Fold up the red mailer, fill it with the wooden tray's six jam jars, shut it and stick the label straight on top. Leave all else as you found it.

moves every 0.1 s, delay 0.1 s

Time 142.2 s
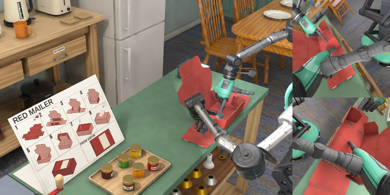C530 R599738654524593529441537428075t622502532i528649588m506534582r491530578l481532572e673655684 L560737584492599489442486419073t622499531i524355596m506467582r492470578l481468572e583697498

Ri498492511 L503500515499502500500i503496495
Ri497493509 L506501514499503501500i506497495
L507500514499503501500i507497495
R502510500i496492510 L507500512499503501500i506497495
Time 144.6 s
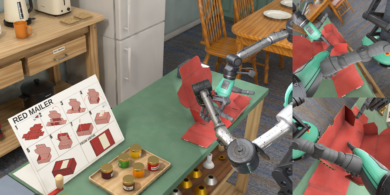C530 R599738654523593528441537428074t622502532i527649590m506534582r491530578l481532572e673655684 L565723589491599487448484416074t622499531i520354593m506467582r492470578l481468572e580696502

Ri498497505 L486483484505492496500i507503504
Ri499496505 L485494479507493495500
Ri499495507 L485501475509493495500
Ri499494508 L485506473510494494500i501500500
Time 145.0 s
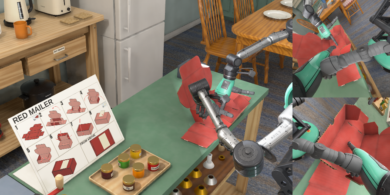C530 R599738654523593528441537428075t622502532i527650588m506534582r491530578l481532572e673655684 L560718580498600496457496410072t622499531i526357597m506467582r492470578l481468572e584691490

L485508473511494494500
Ri499495508 L488506479508495496500
L494503490
hold
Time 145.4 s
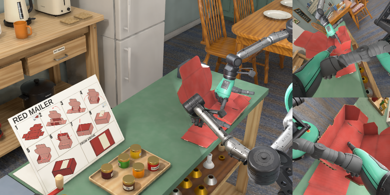C530 R599738654523593529441537428075t622502532i528650589m506534582r491530578l481532572e673655684 L557720572503600508463509407072t622499531i527357597m506467582r492470578l481468572e590687480

Ri499493510
Ri498492511 L498501501500500499500
L498501500
Ri497492511
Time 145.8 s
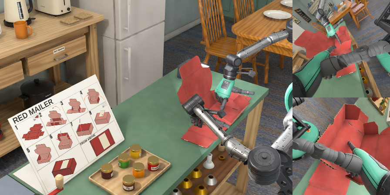C530 R599738654523593529441537428075t622502532i528650588m506534582r491530578l481532572e673655684 L556720572503600508463509407072t622499531i527357597m506467582r492470578l481468572e590687480

Ri497492511 Lt490509534i495531524m499474534r497473536l497487527
Lt469516562i494536527m499434544r495428545l491450538
Lt440516573i495528519r496428534l491431524
Ri497492511 Lt415505557m499458509r499452507l495444501
